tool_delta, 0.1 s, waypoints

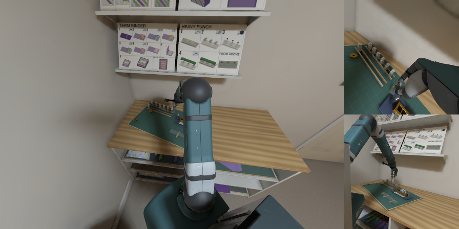R 18 611 725, -17 99 3, 14 -1 99, 4, tips 15 34 124, 16 60 125, 6 45 62. Base. Head -30 43. Camera 770, 0 69 73, 100 0 0

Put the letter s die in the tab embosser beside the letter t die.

R470496489499502508496t501509497i502491496m500500500 B500500500 E501500
